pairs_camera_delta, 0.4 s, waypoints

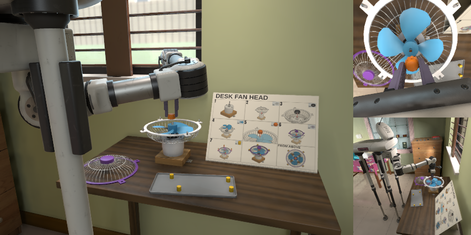R -21 -15 1089, 2 97 25, 99 1 -10, 29. Base. Camera 1234, -2 -97 -26

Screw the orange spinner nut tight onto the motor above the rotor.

position x=+3 y=+9 z=+23 rotation rx=+0.3 ry=-2.3 rz=-1.0 grip=-28 | base forward=+0 left=+0 turn_left=+0.0
